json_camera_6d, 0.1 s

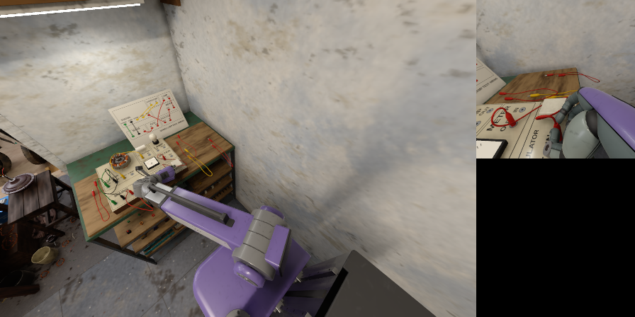R -412 63 920, -39 -5 92, 85 -40 34, 0, tips 17 36 104, 19 59 104, 6 36 87, -9 32 79, -18 32 71. Base. Head -42 50. Camera 1673, 0 -65 -76
{"arm": {"position": [-0.412, 0.063, 0.920], "rotation": [-0.352, -0.915, -0.196, 0.850, -0.400, 0.343], "gripper": 0.000, "thumb": [0.017, 0.036, 0.104], "index": [0.019, 0.059, 0.104], "middle": [0.006, 0.036, 0.087], "ring": [-0.009, 0.032, 0.079], "little": [-0.018, 0.032, 0.071]}, "base": [0.000, 0.000, 0.000], "head": [-0.734, 0.866]}

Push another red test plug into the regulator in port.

{"arm": {"position": [-0.412, 0.063, 0.920], "rotation": [-0.352, -0.915, -0.196, 0.850, -0.400, 0.343], "gripper": 0.000, "thumb": [0.017, 0.034, 0.104], "index": [0.019, 0.057, 0.104], "middle": [0.006, 0.036, 0.087], "ring": [-0.009, 0.032, 0.078], "little": [-0.018, 0.032, 0.071]}, "base": [0.000, 0.000, 0.000], "head": [-0.734, 0.866]}
